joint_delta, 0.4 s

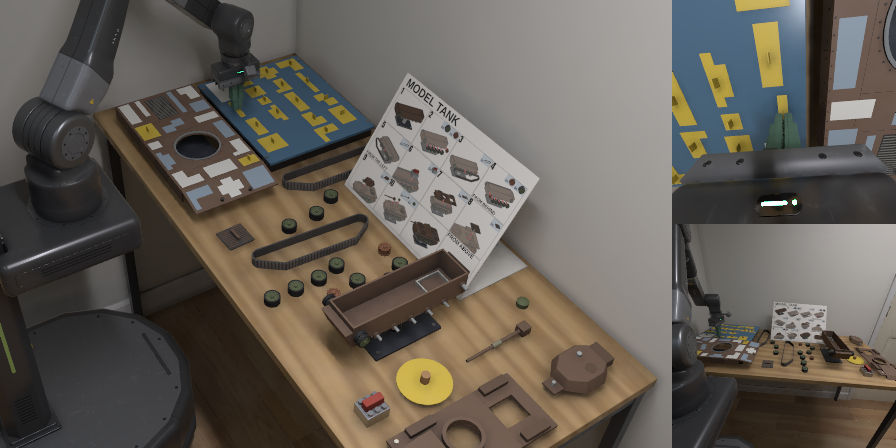R joints -23 47 88 0 45 114, 546 135 860, 0 0 -100, -100 1 0, 1. Torso joints 462. Base. Camera -302 -1422 2102, 44 58 -68, 82 -56 5

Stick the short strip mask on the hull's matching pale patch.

R497484509501508502499 B500500500
